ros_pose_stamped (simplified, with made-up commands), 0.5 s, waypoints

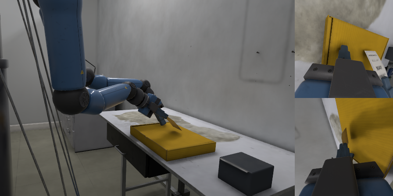R 543 -7 855, 84 -1 -54, -54 1 -84, 0. L 622 120 780, 35 -41 -84, -1 -90 43, 0. Base. Camera -4 -827 1087, 48 86 -15, 88 -48 4
right_pose: {position: {x: 0.5432, y: -0.0074, z: 0.8545}, orientation: {x: -0.614, y: 0.626, z: -0.343, w: 0.337}}
right_gripper: {position: 0.0002}
left_pose: {position: {x: 0.6216, y: 0.1195, z: 0.7797}, orientation: {x: 0.960, y: 0.033, z: 0.174, w: 0.219}}
left_gripper: {position: 0.0000}
base: {forward: 0.0000, left: 0.0000, turn_left: 0.000}

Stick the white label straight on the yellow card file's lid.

right_pose: {position: {x: 0.5396, y: -0.0066, z: 0.7979}, orientation: {x: -0.616, y: 0.628, z: -0.338, w: 0.334}}
right_gripper: {position: 0.0000}
left_pose: {position: {x: 0.6216, y: 0.1192, z: 0.7690}, orientation: {x: 0.961, y: 0.033, z: 0.171, w: 0.215}}
left_gripper: {position: 0.0002}
base: {forward: -0.0001, left: 0.0000, turn_left: 0.000}
